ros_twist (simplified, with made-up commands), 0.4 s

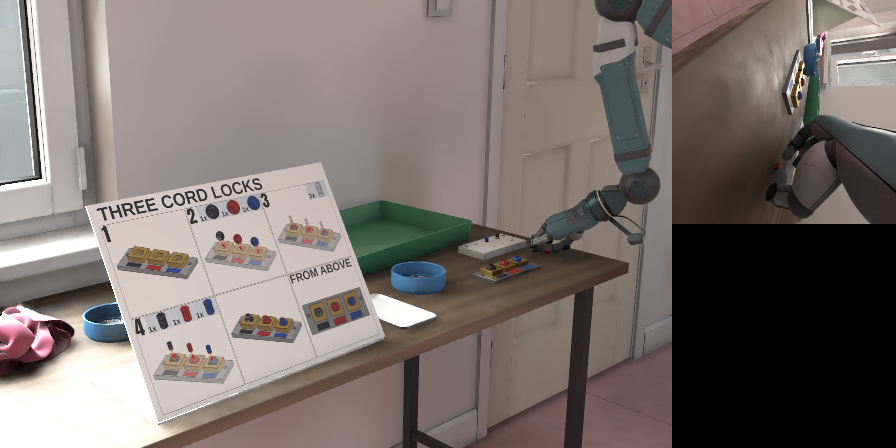R 458 -105 8, 35 -58 -73, 88 48 4, 8, tips 17 31 106, 18 63 108, 6 43 74. Base. Camera 551 1752 563, 18 -95 -27, -98 -18 0

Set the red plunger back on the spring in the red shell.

twist: {linear: {x: 0.002, y: 0.003, z: -0.010}, angular: {x: 0.06, y: 0.04, z: -0.03}}
gripper: {position: 0.008}
thumb: {thumb_x: 0.000, thumb_y: 0.000, thumb_z: 0.000}
index: {index_x: 0.000, index_y: 0.000, index_z: 0.000}
middle: {middle_x: 0.000, middle_y: 0.000, middle_z: 0.000}
cmd_vel: {linear: {x: 0.000, y: 0.000}, angular: {z: 0.000}}
